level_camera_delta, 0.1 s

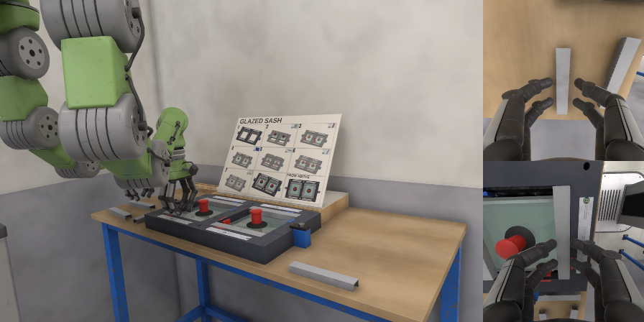R -203 285 965, -1 100 0, -64 0 -77, 20, tips 18 -17 146, 18 19 146, -18 18 146, -18 -18 146. L -404 303 1233, 0 100 0, -64 0 -77, 32, tips 18 24 147, 18 -24 147, -18 -24 147, -18 24 146. Base. Camera 351, -1 16 99, 100 7 0

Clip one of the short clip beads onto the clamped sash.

R500500500500500500493t500504500i500497500m500497500r500503500 L500500500500500500499t500500500i500500500m500500500r500500500 B500500500
